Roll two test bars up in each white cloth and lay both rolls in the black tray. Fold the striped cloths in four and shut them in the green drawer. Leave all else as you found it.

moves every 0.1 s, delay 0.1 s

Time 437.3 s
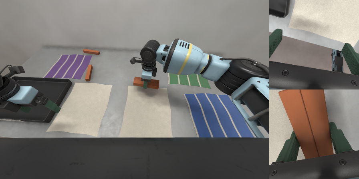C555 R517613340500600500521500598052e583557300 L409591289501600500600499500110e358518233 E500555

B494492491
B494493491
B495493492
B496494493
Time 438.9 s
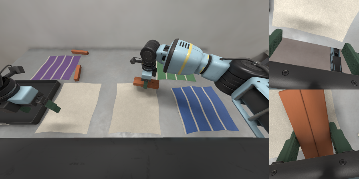C555 R517613340500600500521500598052e583557300 L409591289501600500600499500110e358518233 E500555

hold
hold
hold
R500500500
R500500500
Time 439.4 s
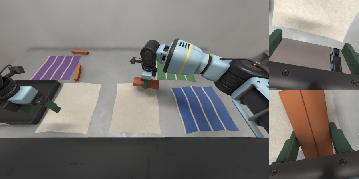C555 R517613340500600500521500598052e583557300 L409591289501600500600499500110e358518233 E500555

R499500497
R498499493500499500500
R495500487500498500500
R491501479500497500500
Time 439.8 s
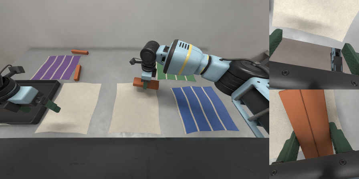C555 R517614339500600500521500598052e584557300 L409591289501600500600499500110e358518233 E500555

R488503471500495500500
R485503465500494500500
R484504462500494500500
R484504461499494500500e496504500
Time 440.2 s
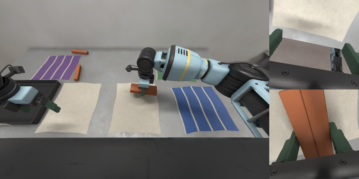C555 R512615327500600500514500599052e584559299 L409591289501600500600499500110e358518233 E500555

R484505462499494500500e494503501
R485505465500494500500
R488508470500495500500
R491510479500497501500
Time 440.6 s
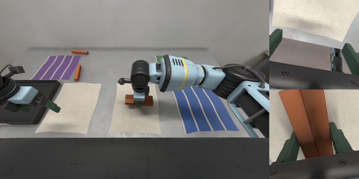C555 R505618311500600500505500600052e581561300 L409591288501600500600499500110e358518233 E500555

R495513487
R498514494499499500500
R499511498
R500507500
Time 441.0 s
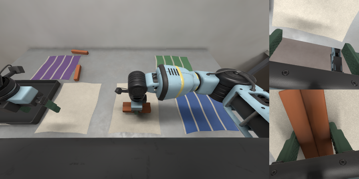C555 R502623305500600500502500600052e580565299 L409591288501600500600499500110e358518233 E500555

R500504500
hold
hold
hold
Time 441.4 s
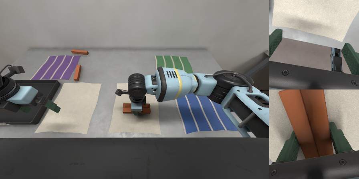C555 R502626304500600500502500600052e579567299 L409591289501600500600499500110e358518233 E500555

hold
R500500500
hold
R500501500
R500501500
R500501500
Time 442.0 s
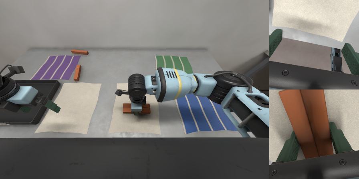C555 R502627305500600500502500600052e579567298 L409591288501600500600499500110e358518233 E500555

R500501500
R500501500
R500501499
R500501499
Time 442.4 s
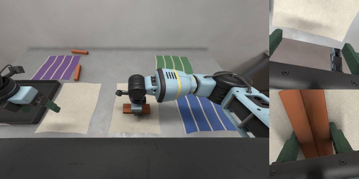C555 R502628305500600500502500600052e579568298 L409591288501600500600499500110e358518233 E500555

R500502500
R500502500
R500500500500500500500
hold
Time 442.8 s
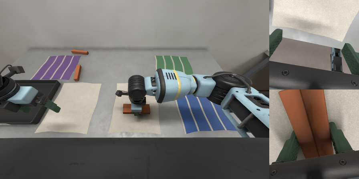C555 R502628305500600500502500600052e579568298 L409591289501600500600499500110e358518233 E500555

hold
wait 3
R500500500500500500514
hold
hold
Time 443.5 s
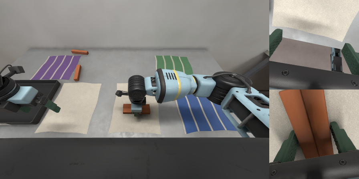C555 R502628305500600501502499600065e579568298 L409591289501600500600499500110e358518233 E500555

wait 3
R500498500
R500495500
R500491500
R500487499
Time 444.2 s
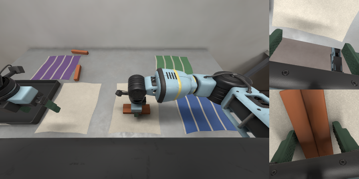C555 R502627305500600500502500600066e579567298 L409591289501600500600499500110e358518233 E500555

R502485498
R506485495500500500495
R512487489
R518491483499500500493
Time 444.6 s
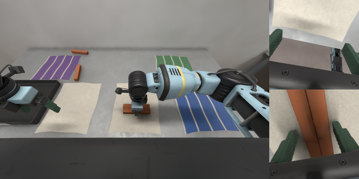C555 R504621303500600501502499600062e581565299 L409591289501600500600499500110e358518233 E500555

R525495476499499500500
R529497472500499500495
R530499471
R529502471499499499497
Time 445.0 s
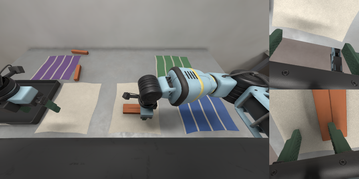C555 R514618294499600501501499600050e591564296 L409591289501600500600499500110e358518233 E500555

R523505475
R517508480
R511511486
R506513490e505504496
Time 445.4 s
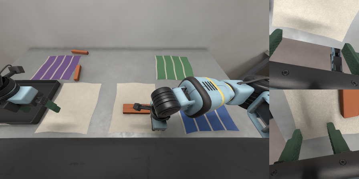C555 R524620283500600500500500600047e601566291 L409591289501600500600499500110e358518233 E500555

R502510494
R501506497
hold
R500501500
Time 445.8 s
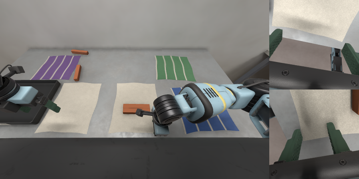C555 R526624280500600500500500600047e602568290 L409591289501600500600499500110e358518233 E500555

hold
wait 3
L499501499500500499500
L499503498
L499505497500501498500
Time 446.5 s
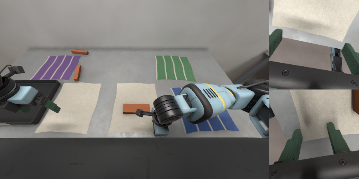C555 R525624280500600500500500600047e602568290 L409591288501600500600499500110e358519232 E500555

L499506497500501497500
L500508496499501496500
L502510496499502496500
L505511496500504495500e496523495
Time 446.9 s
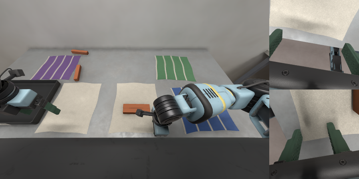C555 R526624280500600500500500600047e602568290 L408594287506600500600494499110e356525230 E500555

L508513496500505494500e495530494
L511514496499506494500e496535498
L516515497499507493500
L521515498500509493500e501536505
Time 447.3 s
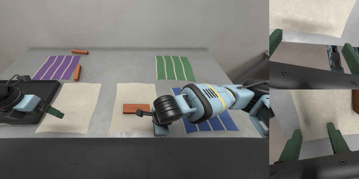C555 R526625280500600500500500600047e602568290 L412599285514599498599486492110e354537228 E500555

L525515499500512493500e503538511
L530513501501514493500e506538517
L534512501501516493500e509535522
L537511501502518494500e512534526
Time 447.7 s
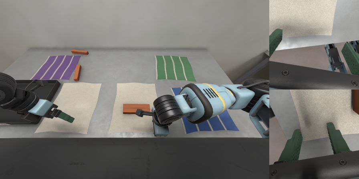C555 R526624280500600500500500600047e602568290 L423605285524597495594476475110e355554233 E500555

L539508502503520495500e515531531
L541506501503522496500e517527535
L541503500504523497500e520521538
L539502499504523498500e522515539
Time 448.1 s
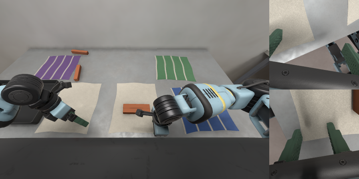C555 R526625280500600500500500600047e602568290 L440609285529595490580470448110e362567246 E500555

L536501499505523500500e523510539
L533499498506524502500e525505540
L531498497506524503500e526500540
L526499497506522504500e526495537
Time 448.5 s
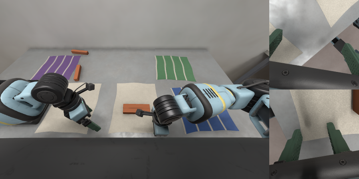C555 R526624280500600500500500600047e602568290 L456610285525596488556475421110e372572263 E500555

L522499498507521505500e525492534
L518498498507520506500e524490531
L514498498506518506500e523488527
L511499499506516506500e520487523
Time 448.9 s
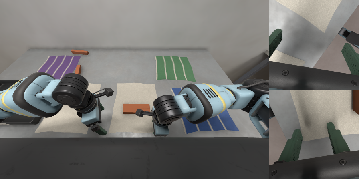C555 R526624280500600500500500600047e602568290 L466609283514599491528487405110e383569279 E500555

L509500500505514506500e518487520
L506499500504512505500e516489515
L504499500504509504500e512491511
L503500500503507503500e510492509
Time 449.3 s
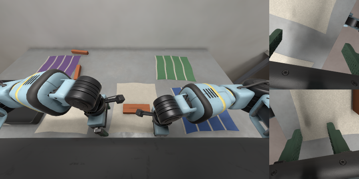C555 R525624280500600500500500600047e602568290 L470609283504600497507496400110e392564287 E500555

L502500500502505502500
hold
hold
hold
